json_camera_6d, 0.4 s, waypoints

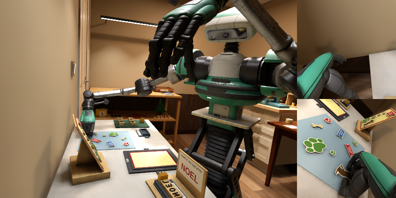R -311 196 963, -7 98 17, 33 19 -92, 19, tips 16 22 106, 17 67 107, 6 43 73, -10 40 65, -21 39 59. L 46 -50 329, -8 98 18, 71 -7 70, 96, tips 15 12 123, 21 -106 124, 4 -106 125, -13 -107 122, -28 -104 102. Base. Camera 382, 8 -98 -17
{"right": {"position": [-0.311, 0.196, 0.963], "rotation": [0.941, 0.011, 0.339, 0.332, 0.187, -0.925], "gripper": 0.019, "thumb": [0.016, 0.022, 0.106], "index": [0.017, 0.067, 0.107], "middle": [0.006, 0.043, 0.073], "ring": [-0.010, 0.040, 0.065], "little": [-0.021, 0.039, 0.059]}, "left": {"position": [0.046, -0.050, 0.329], "rotation": [-0.696, -0.186, 0.694, 0.713, -0.067, 0.698], "gripper": 0.096, "thumb": [0.015, 0.012, 0.123], "index": [0.021, -0.106, 0.124], "middle": [0.004, -0.106, 0.125], "ring": [-0.013, -0.107, 0.122], "little": [-0.028, -0.104, 0.102]}, "base": [0.000, 0.000, 0.000]}

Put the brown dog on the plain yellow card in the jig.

{"right": {"position": [-0.310, 0.188, 0.962], "rotation": [0.941, 0.011, 0.339, 0.332, 0.186, -0.925], "gripper": 0.003, "thumb": [0.017, 0.028, 0.105], "index": [0.018, 0.061, 0.105], "middle": [0.006, 0.043, 0.069], "ring": [-0.010, 0.040, 0.061], "little": [-0.020, 0.039, 0.055]}, "left": {"position": [0.046, -0.050, 0.329], "rotation": [-0.696, -0.185, 0.694, 0.713, -0.067, 0.698], "gripper": 0.096, "thumb": [0.015, 0.012, 0.123], "index": [0.021, -0.106, 0.124], "middle": [0.004, -0.106, 0.125], "ring": [-0.013, -0.107, 0.122], "little": [-0.028, -0.104, 0.102]}, "base": [0.000, 0.000, 0.000]}
